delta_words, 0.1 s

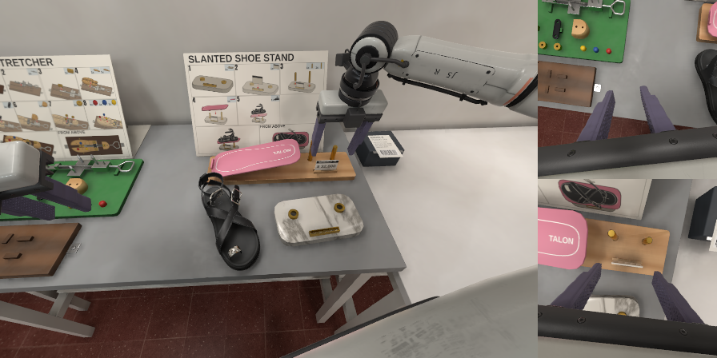R 168 379 445, -1 99 17, 100 0 4, 88. L -349 313 215, -12 93 36, 95 0 31, 45. Head -18 48. Camera 492, 0 74 67, 100 0 0

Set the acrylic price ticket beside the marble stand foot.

R down 7 away 1 tipaway 0 L right 0 tipaway 0
